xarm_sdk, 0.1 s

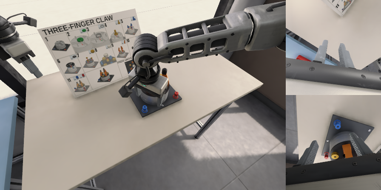R 403 -23 115, 11 -7 -99, 54 84 0, 78. L 458 373 192, 0 0 -100, -59 -81 0, 28. Base. Head 0 52. Camera 115 0 495, 62 0 -78, 0 -100 0
right.set_servo_cartesian([403.3, -22.6, 115.0, 179.9, 7.3, 147.4])
right.set_gripper_position(605)
left.set_servo_cartesian([458.3, 373.0, 192.5, 179.9, 0.0, -36.2])
left.set_gripper_position(216)
base.move(0.0, 0.0, 0.0)
head.move(-0.1, 51.7)

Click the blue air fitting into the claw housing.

right.set_servo_cartesian([393.8, -41.9, 143.2, 180.3, 5.8, 147.4])
right.set_gripper_position(660)
left.set_servo_cartesian([458.3, 372.9, 192.6, 179.9, 0.0, -36.2])
